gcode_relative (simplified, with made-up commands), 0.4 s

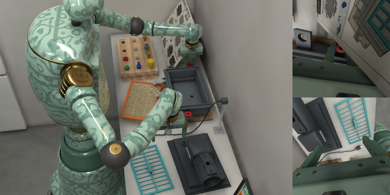R 391 -309 219, 1 0 -100, -100 -5 -1, 110. L 574 261 96, 1 0 -100, 100 6 1, 28. Base. Camera 245 -1229 1397, 4 70 -72, 100 -7 -1

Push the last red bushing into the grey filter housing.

T2 G91 G1 X0.0 Y0.0 Z0.0 A0.0 B0.2 C0.0 S40.4
